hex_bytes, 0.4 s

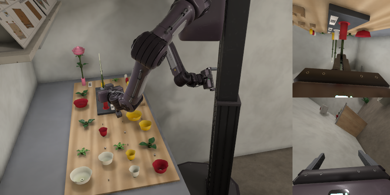R 422 668 1493, 90 18 40, 12 79 -60, 110. L -223 549 1149, -45 18 88, -89 0 -46, 6. Base. Camera 1552, -2 46 89, 100 4 0

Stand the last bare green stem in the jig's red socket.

800800800800800800000815804802800800800C80800800800
